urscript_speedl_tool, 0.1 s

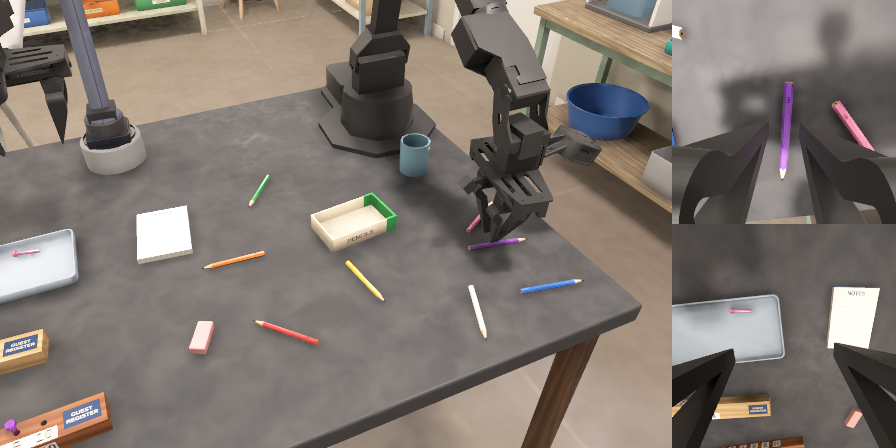R -380 333 577, 2 100 4, 94 -3 35, 66. L 205 482 571, 1 100 0, -20 0 98, 21. Camera 513, -1 63 77, 100 2 0

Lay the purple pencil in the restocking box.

speedl(in_tool([0.000, 0.000, 0.000, 0.00, 0.00, 0.00]), a=5) # right
rq_move(0) # right
speedl(in_tool([0.001, 0.004, 0.058, -0.03, 0.01, 0.00]), a=5) # left
rq_move(176) # left
